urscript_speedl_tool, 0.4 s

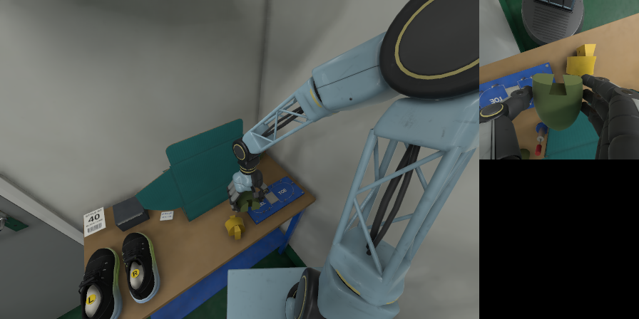R 34 668 423, 2 99 -11, -98 -1 -21, 89, tips 0 -59 176, 30 48 178, 0 53 178, -30 54 178. Base. Camera 811, 0 71 71, 100 0 0

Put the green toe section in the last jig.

speedl(in_tool([-0.098, -0.199, 0.054, -0.12, -0.01, 1.13]), a=5)
rq_move(130)
set_thumb([0.000, 0.000, 0.000])
set_index([0.000, 0.000, 0.000])
set_middle([0.000, 0.000, 0.000])
set_ring([0.000, 0.000, 0.000])
set_base([0.000, 0.000, 0.000])
